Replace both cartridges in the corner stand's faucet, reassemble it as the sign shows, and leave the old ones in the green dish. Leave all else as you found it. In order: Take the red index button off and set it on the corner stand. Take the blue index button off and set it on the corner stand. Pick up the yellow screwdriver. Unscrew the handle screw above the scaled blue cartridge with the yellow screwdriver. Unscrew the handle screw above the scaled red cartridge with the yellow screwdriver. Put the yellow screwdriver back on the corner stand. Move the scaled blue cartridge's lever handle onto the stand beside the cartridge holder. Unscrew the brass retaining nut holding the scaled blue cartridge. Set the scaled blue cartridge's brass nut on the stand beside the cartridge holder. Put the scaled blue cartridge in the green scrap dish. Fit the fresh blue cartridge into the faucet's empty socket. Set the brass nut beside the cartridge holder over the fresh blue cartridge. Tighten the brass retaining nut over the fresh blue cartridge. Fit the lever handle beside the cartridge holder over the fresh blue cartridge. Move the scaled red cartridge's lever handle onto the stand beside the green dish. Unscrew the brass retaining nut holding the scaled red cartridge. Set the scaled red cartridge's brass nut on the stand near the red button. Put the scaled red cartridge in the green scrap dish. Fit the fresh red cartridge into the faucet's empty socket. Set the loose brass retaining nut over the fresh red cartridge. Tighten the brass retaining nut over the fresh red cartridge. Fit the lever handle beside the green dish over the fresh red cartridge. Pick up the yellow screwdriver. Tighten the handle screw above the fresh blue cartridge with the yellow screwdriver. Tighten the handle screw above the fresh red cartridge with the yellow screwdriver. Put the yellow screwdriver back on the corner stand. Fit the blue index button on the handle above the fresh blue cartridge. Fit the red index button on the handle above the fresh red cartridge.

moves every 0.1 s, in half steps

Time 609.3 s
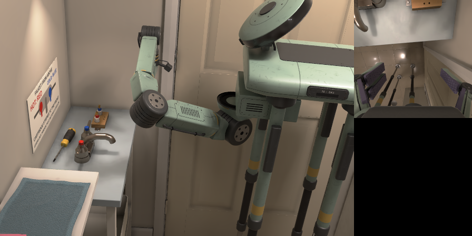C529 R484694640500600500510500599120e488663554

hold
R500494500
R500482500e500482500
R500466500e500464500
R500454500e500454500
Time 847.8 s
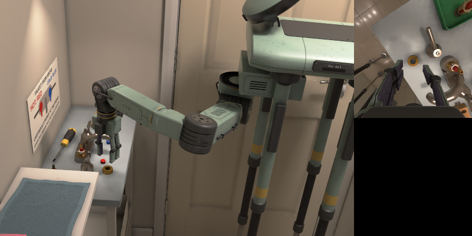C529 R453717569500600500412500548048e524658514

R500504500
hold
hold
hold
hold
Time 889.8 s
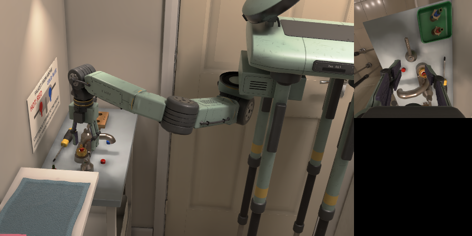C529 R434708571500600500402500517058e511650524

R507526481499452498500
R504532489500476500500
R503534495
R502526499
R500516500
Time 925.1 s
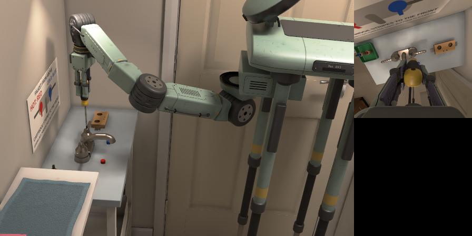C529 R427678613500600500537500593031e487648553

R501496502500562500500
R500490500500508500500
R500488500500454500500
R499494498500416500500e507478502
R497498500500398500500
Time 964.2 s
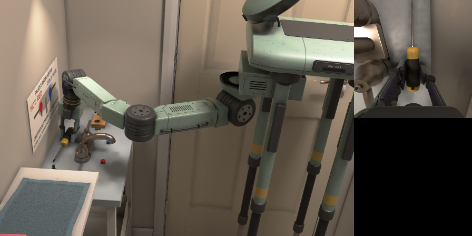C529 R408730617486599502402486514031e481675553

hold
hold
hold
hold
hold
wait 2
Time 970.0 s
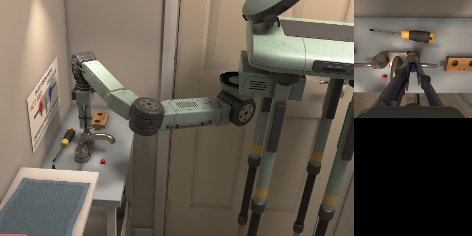C529 R427713612500600500502500600015e486665546

hold
hold
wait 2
R500506500
R501512502
R501514502
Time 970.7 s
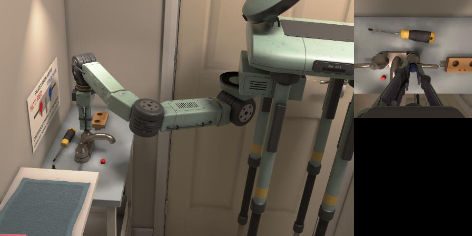C529 R427714612500600500502500600015e487666545

R500514500
R500514500
R500520500
R500524500
R500524500
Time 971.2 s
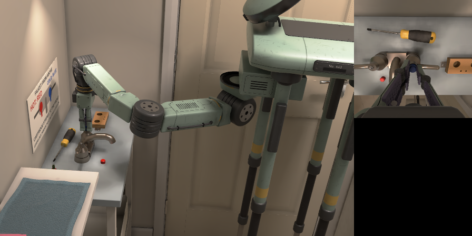C529 R427715612499600501502499600015e487666545

hold
hold
R500514500
R500504500500500497516
R500502500
R501500502
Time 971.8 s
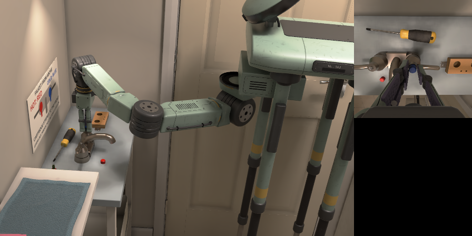C529 R427715612500600501502499600024e487666545

hold
R500498500
hold
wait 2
R510468484
R524440464498500501503
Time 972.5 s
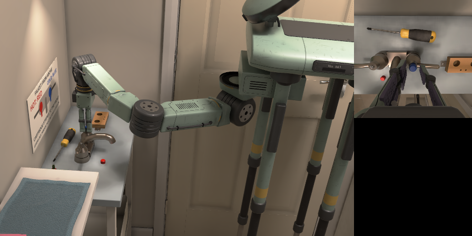C529 R428713611500600501502499600032e487665544

R544452431e551454443
R560484407e574470421
R568502395500500497500e585494415
R564510403
R547530431
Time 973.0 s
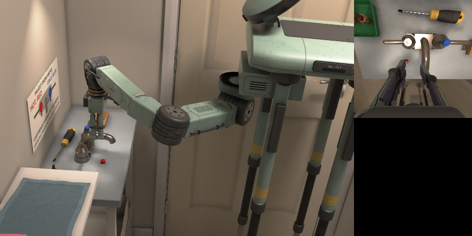C529 R444707588499600500502500600035e507660524

R524548464
R508552485
R502542496
R500526500
R500516500
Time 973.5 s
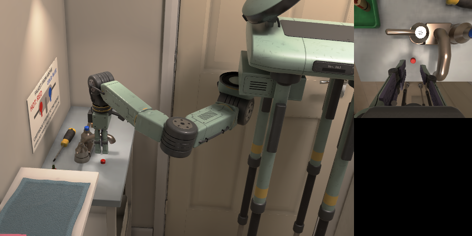C529 R447718583500600500502500600035e511666520

R500508500
hold
hold
R501532502
R503562503
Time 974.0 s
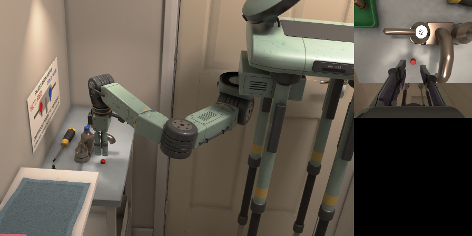C529 R447722583500600500502500600035e511667520

R500558503
R500534500
R501520502
R501512502
hold
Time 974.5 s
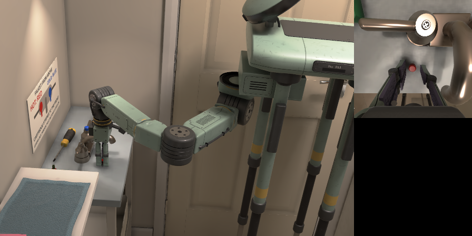C529 R447731583500600500502500600035e511672519

R500500500
R500500500500500500465
hold
hold
hold
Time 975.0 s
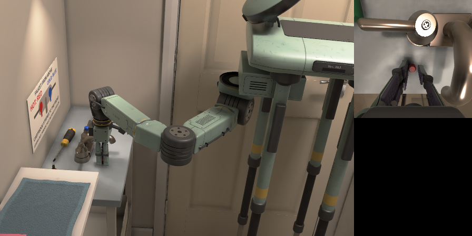C529 R447732583500600500502500600020e511672519

hold
hold
hold
hold
hold
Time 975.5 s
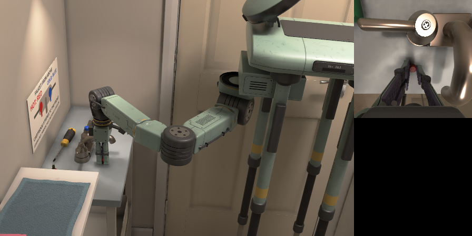C529 R447731583500600500502500600016e511672519

hold
R500458500
R499418498
R499404498
R487410503
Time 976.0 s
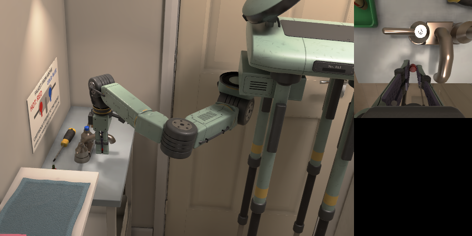C529 R447717583500600500502500600016e511665520

R442442512
R401480519
R408506518
R435516513
R470518505
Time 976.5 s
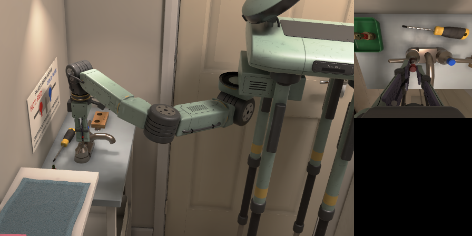C529 R428711587501600500502500600016e498662532

R490516501500498503500
hold
hold
hold
R500506500
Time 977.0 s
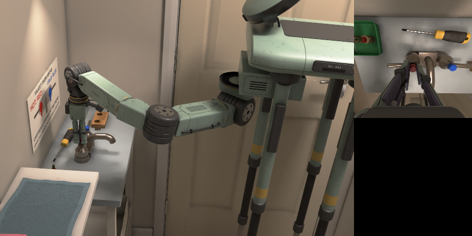C529 R427713587500600500501500600016e498663532

R502512499
R502514499
R500514500
R500516500
R500520500
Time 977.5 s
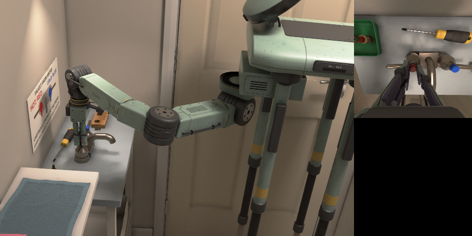C529 R427715587499600500501500600016e498664531

R500524500
R500526500
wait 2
R500514500
R500504500499500498516
R500502500
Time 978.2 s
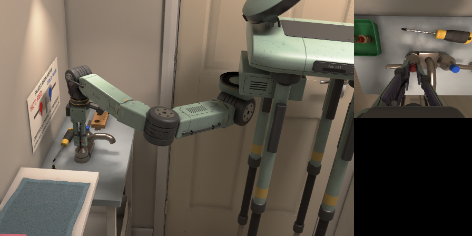C529 R427715587499600500501500600016e498664531

R500500500
hold
R500498500
hold
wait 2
R504468502
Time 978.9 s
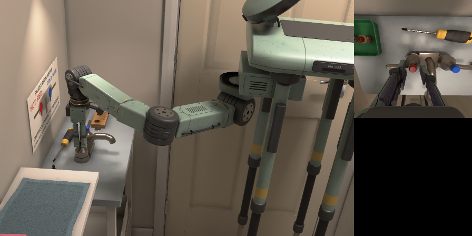C529 R427715587500600500501500600032e498664531

R512434505500500500540
R533420517500500500540
R555420527500500500540
R560432530502500499540
R559442529502500499537
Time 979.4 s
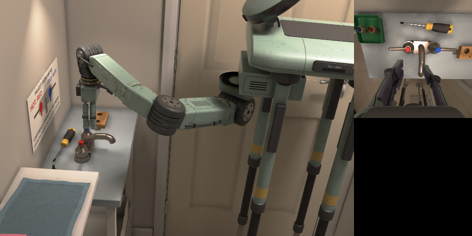C529 R437696592499600500501500600051e502653531

R549454524
R540466519
R526478512
R515486508
hold
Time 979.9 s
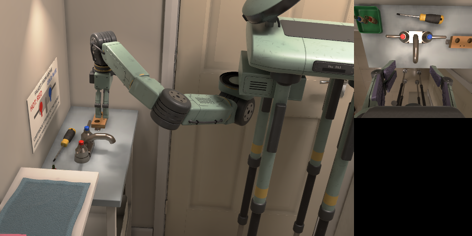C529 R447687596499600500501500600080e504649530

R501500502
hold
R500500500
hold
hold
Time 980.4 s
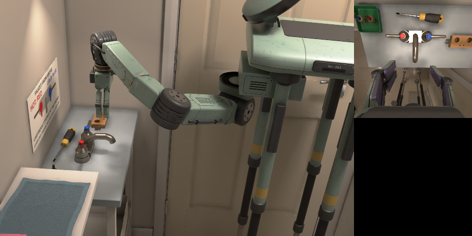C529 R447687597500600500501500600080e504649530

hold
hold
hold
hold
hold
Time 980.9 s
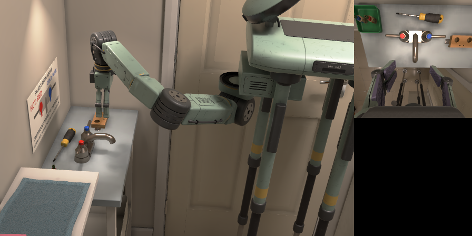C529 R447687597500600500501500600080e504649530

done
